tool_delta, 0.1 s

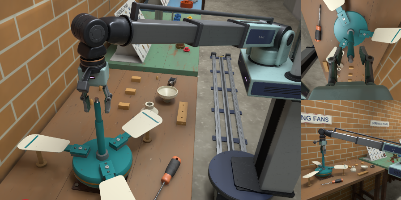R -145 451 659, 0 100 0, -100 0 6, 47. Base. Camera 1601, 1 54 84, 100 -2 0

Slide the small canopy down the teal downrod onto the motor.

R497497445500501501517 B500500500
